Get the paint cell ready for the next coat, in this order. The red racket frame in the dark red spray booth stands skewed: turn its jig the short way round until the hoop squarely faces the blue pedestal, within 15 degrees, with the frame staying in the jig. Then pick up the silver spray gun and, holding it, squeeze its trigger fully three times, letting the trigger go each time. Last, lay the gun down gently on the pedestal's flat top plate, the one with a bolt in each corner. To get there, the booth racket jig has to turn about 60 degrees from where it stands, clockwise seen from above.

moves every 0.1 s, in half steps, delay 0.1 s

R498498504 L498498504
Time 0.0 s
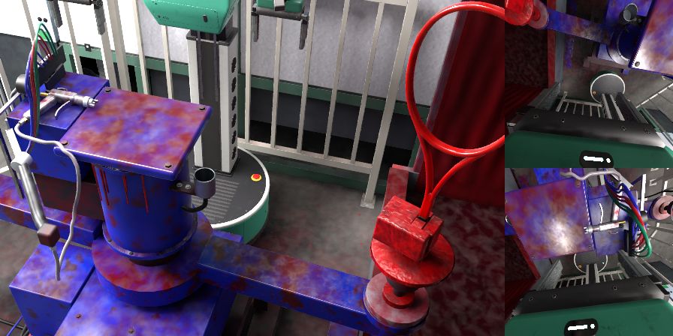C543 R394684580500600501404500528110e347642660 L520686573500600500404500528110e578638647

R498502504 L498500504
R498510504e504516495 L499508503e496512493
R498522504e504528495 L499522503e495524496
R499534503e504540495 L498534504e495536496
R499542503e502546496 L498542504e497542495
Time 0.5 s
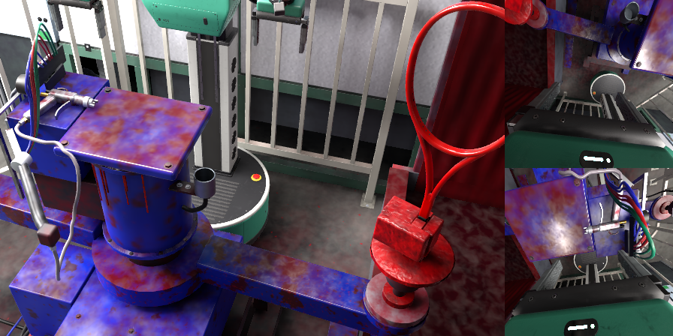C543 R394689580500600501404500528110e347647660 L520691573499600500404499528110e578643647

R498552504e499550496 L499550503e498546494
R498550504e499548496 L499548503e498544494
R498544504e501546494 L498542504e496542493
R498538504e502544496 L498538504e494540494
R498538504e502544496 L498538504e494540494
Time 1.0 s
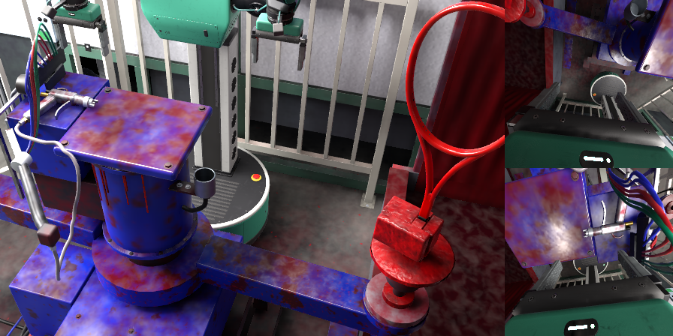C543 R394702580500600501404500528110e346659660 L520704573500600500404499528110e578655646

R498536504e504544495 L498536504e495540496
R499538503e504544495 L498538504e495540496
R499540503e504544495 L498538504e497540495
R498542504e502544496 L498540504e496542493
R498538504e502544496 L499538503e496540493
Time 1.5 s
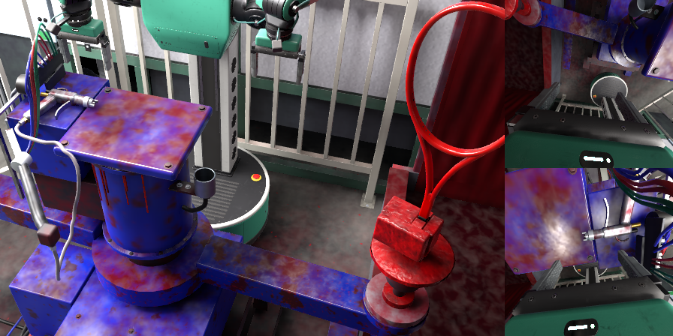C543 R394713580500600501404500528110e346670660 L520715573499600500404499528110e578666646

R498536504e502542496 L499536503e495538496
R498538504e502544496 L498538504e495540496
R498538504e504544495 L498538504e494540494
R499538503e504544495 L498538504e496540493
R499538503e504542495 L499536503e497540495
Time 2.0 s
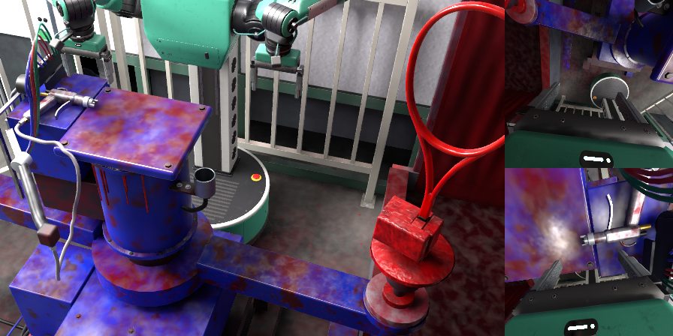C543 R394724580500600501404500528110e346681660 L520726573500600500404499528110e578677646

R499532503e505540497 L499530503e495538496
R498522504e508534497 L498520504e492530496
L498508504
hold
hold
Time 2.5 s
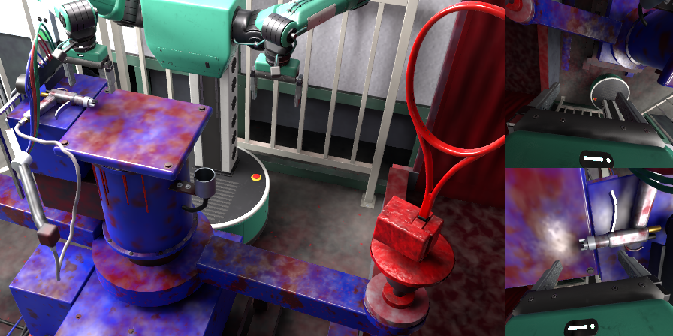C543 R393729580500600501404500528110e347687660 L520731573499600500404499528110e578683647

hold
hold
L511500483493490497500
L526502463485482496500
L536502449481476493500
L541502446478472493500
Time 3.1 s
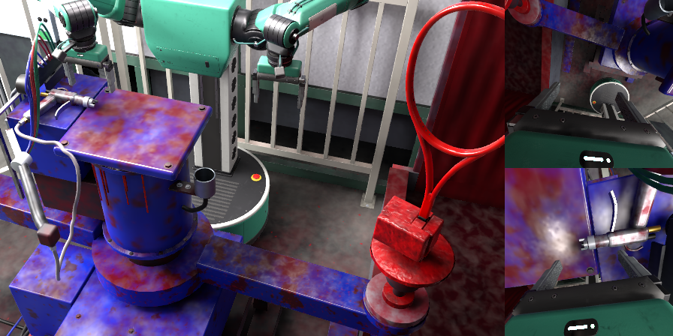C543 R393729580500600501404500528110e347687660 L524732567502600493402503519110e577683647

L542502443478470493500
L543502442477468491500
L543502442477470491500
L543502442476470492500
L545502441476470492500
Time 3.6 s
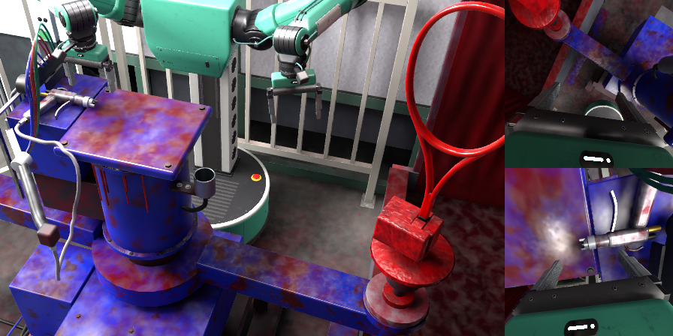C543 R393729580500600501404500528110e347687660 L536733551513596476401511489110e575682645

L543500442477470491500
L546502443477470491500
L548504442477470491500
L552510441476470492500
L557514441476470492500
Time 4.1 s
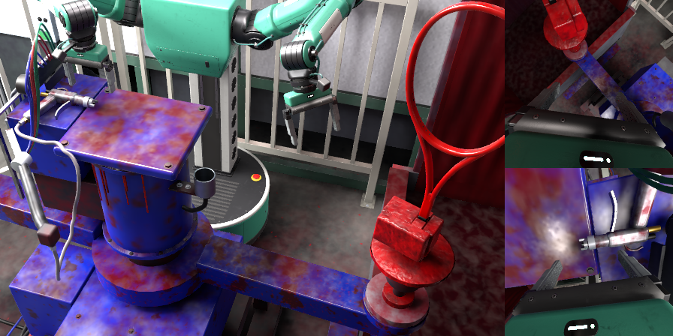C543 R393729580500600501404500528110e347687660 L549734534529588463410512459110e570681640

L564520441477470491500e489530459
L568526440477470491500e491538453
L575536436476470492500
L576536437477470491500
L572536442480472492500
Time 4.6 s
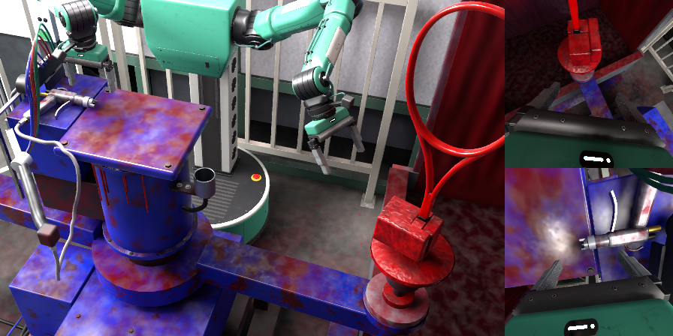C543 R394729580500600501404500528110e347687660 L568742516546577456426506433110e566689629

L565536447481476493500
L557540455485484496500
L547540466491492497500
L535534477496496498500
L525528483
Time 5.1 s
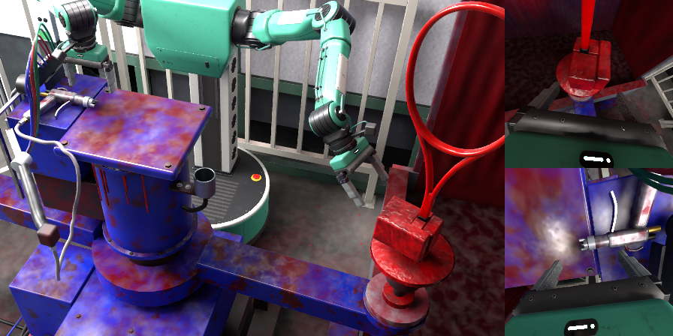C543 R394729580500600501404500528110e347687660 L584754502557570456438500421110e562699619

L512514492
hold
hold
hold
hold
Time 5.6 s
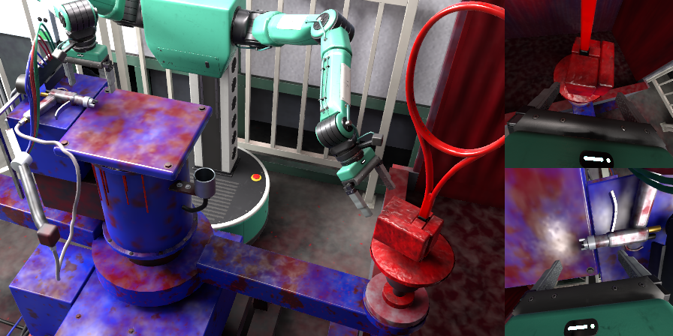C543 R393729580500600501404500528110e346687660 L586757501557570456438500421110e562701617

L498496504
L496494505
hold
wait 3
L501498504
L501498504
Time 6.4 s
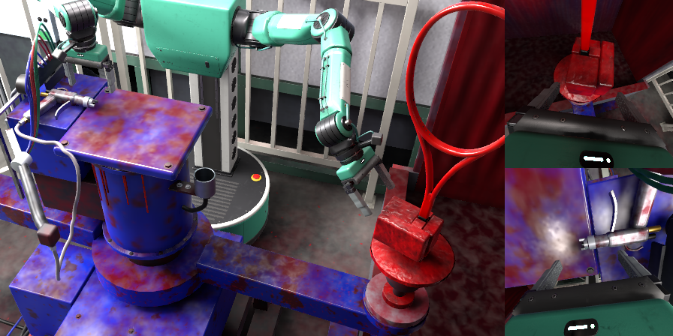C543 R393729580500600501404500528110e347687660 L586756501557570456438500421110e562700618

L504500502
L504504499
L505506497
L505504497
L504504499
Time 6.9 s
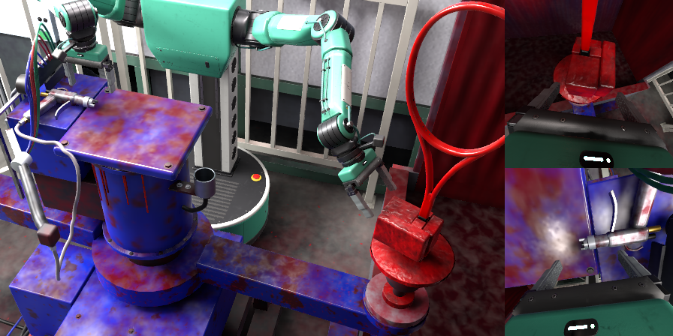C543 R393729580500600501404500528110e347687660 L588758500557570456438500421110e561702617

L504504499
L504504499
L504504499
L506506498
L506506498
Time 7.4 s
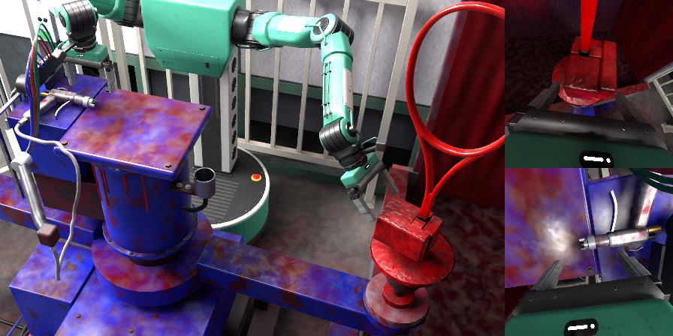C543 R393729580500600501404500528110e347687660 L589760499557570456438500421110e561704615

L504502499
hold
L498496504
hold
hold
L508510494
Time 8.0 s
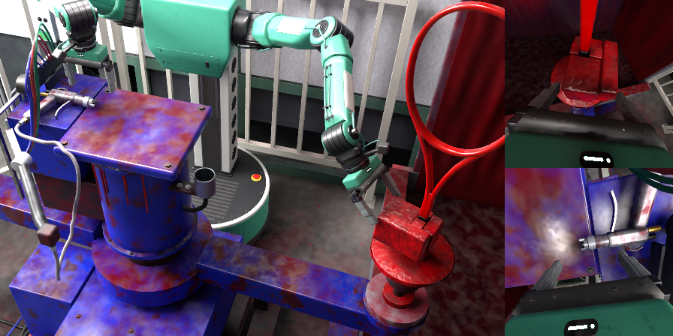C543 R393729580500600501404500528110e347687660 L590761498557570456438500421110e561705615

L520524487
L523528484
L522524486
L517518489
L512514492
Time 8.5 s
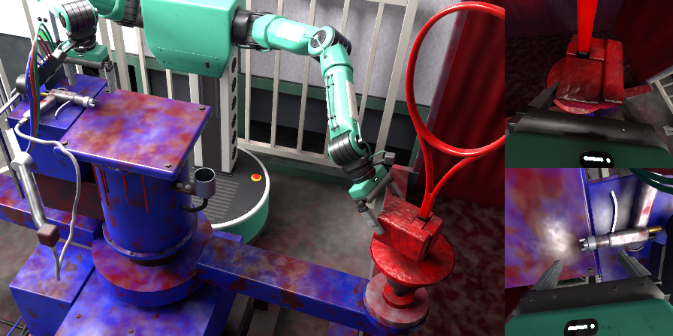C543 R394729580500600501404500528110e347687660 L595768494557570456438500421110e559713610

L506506498
hold
hold
L498496504500502500460
L498496504500502500460
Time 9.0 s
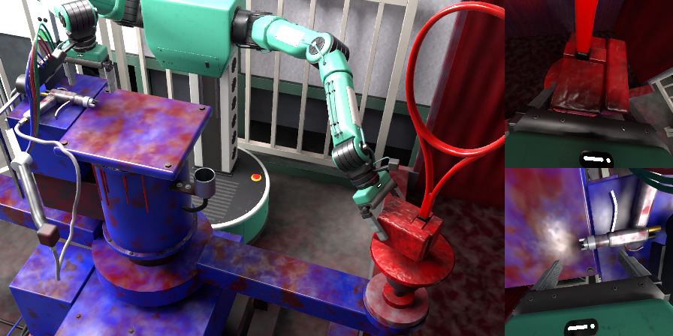C543 R393729580500600501404500528110e346687660 L597769493557570456438500421110e559714610

L498496504500500500460
L499496506499500498490
L499496506501500497490
L500496507506508494490
L501496509514516488500
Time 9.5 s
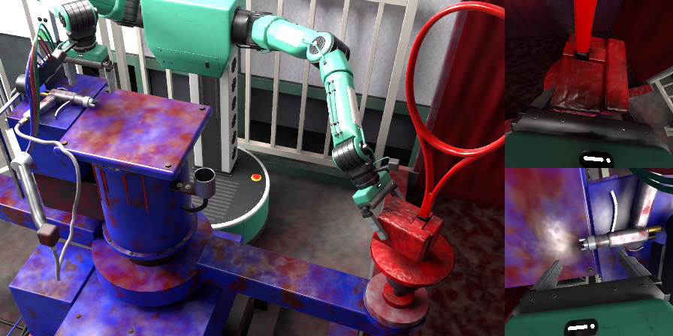C543 R393729580500600501404500528110e347687660 L597769493556569455438500422105e559714610

L503496512522526483500
L504496514527532479500
L507498517530536477490
L508496519529538476490
L509498525526546478490
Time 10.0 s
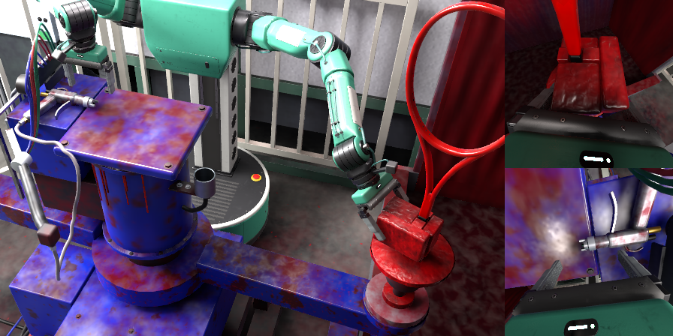C543 R393729580500600501404500528110e346687660 L597769493556570455429512430110e560714610

R500496507 L515500533524560479490
L518500538522572478490
L518502534519570478500
L517502529518570476500
L522502529517568474500
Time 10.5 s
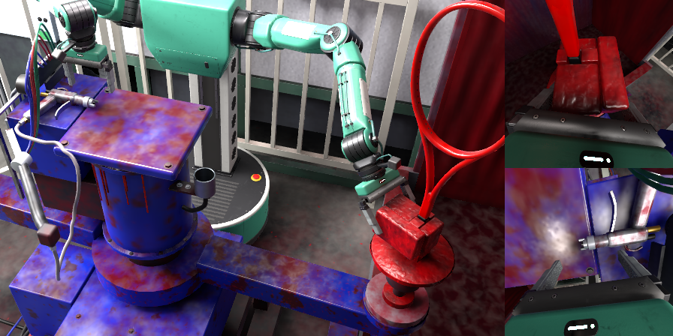C543 R393729580500600501404500528110e346687660 L598769496542569442413514453110e574712622

R499500503 L521502527515568476500
L523504523514568474500
L523504520511566473500
L525504519508566473500
L526504517508564473500
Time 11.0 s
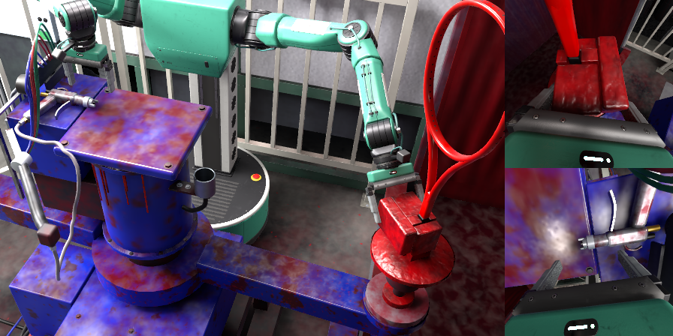C543 R393729581500600501404500528110e347687660 L602769500519569430402514487110e587718631

L525504512506562472500
R504498499 L521504510504550473500
L516504506503536472500
L512504504
hold
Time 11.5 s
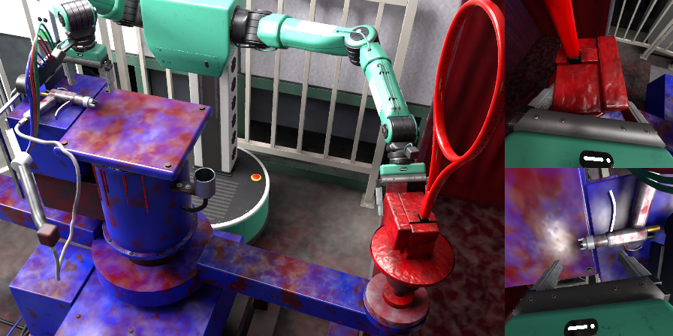C543 R393729580500600501404500528110e347687660 L604769501505569428401514507110e590723633

hold
hold
L511502502
L511502502502528470500
L517502503502540470500e495510489
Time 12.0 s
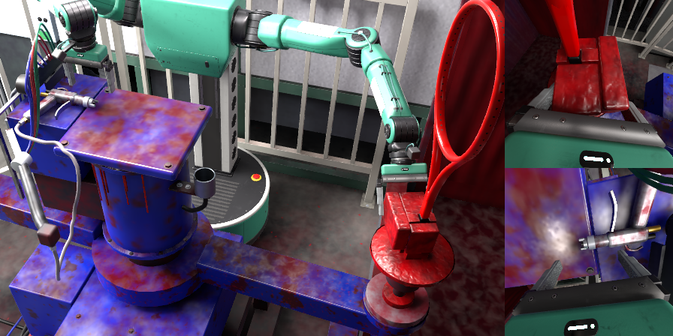C543 R393729580500600501404500528110e347687660 L604769501503569428401513509110e590724633

L521502506502552470500e493514486
L525502505499560469500e493524486
L524502503497560471500e488526479
L518502502497548471500
L512502499497534473500
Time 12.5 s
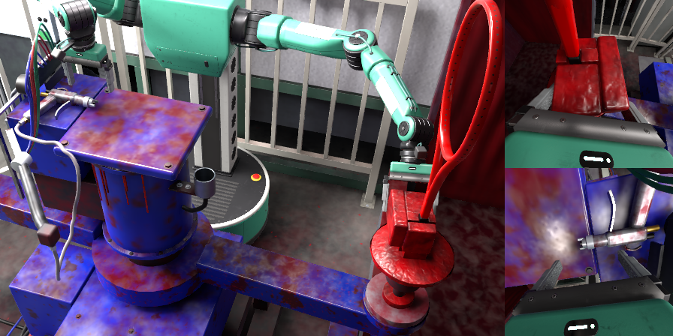C543 R393729581500600500404500528110e347687660 L607769502488569429406514530110e588725630

L507502500497522481500
L506502501498514489500
L503502501499508498500
L501502502501502504500
L499502503502498511500
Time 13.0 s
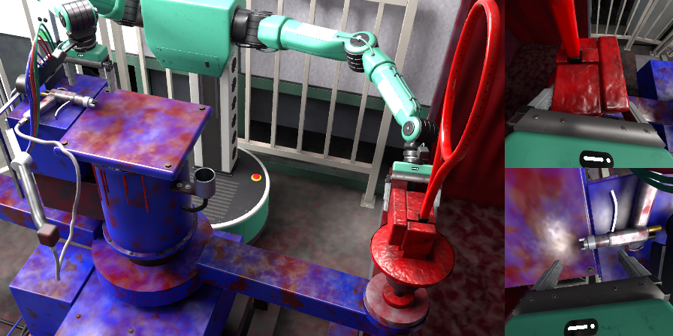C543 R393729580500600501404500528110e347687660 L607769502487569429405512529110e589726631

L498500504504494517500
L497500507505492518500
L496500505506492516490
R499498503 L496498505505496511490
L496498505504500507490
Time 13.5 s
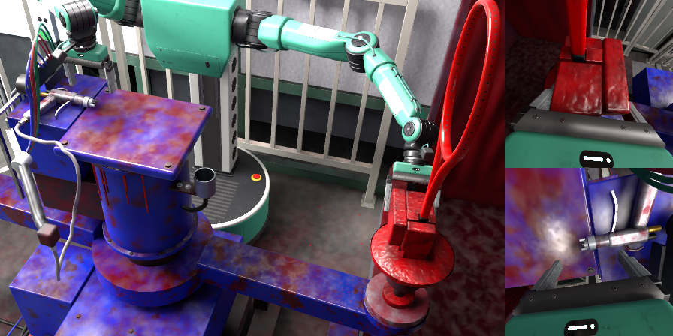C543 R394729580500600501404500528110e347687660 L607769502486568428403503522107e589726631

hold
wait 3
L496498505502502503510
L496496505500500500500
hold
R496498505 L497492509
